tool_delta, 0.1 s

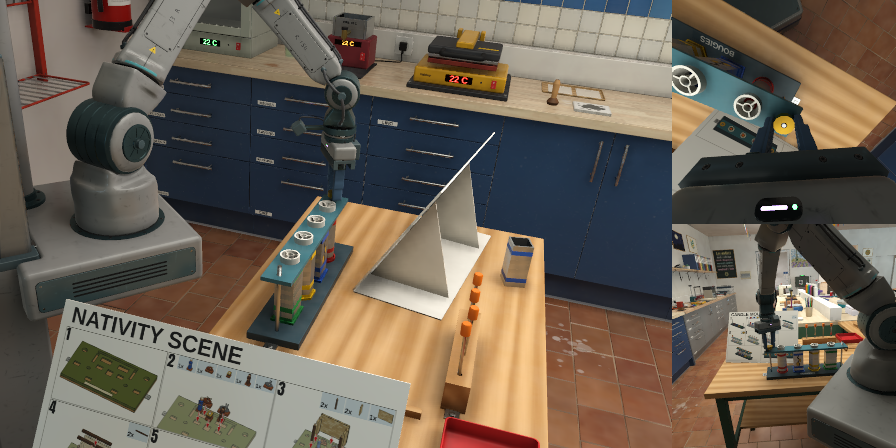R 41 561 1278, 0 100 1, -26 -1 96, 29. Base. Camera 714, 3 45 89, 100 -8 0

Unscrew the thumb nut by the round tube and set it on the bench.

R500500500500500476471 B500500500
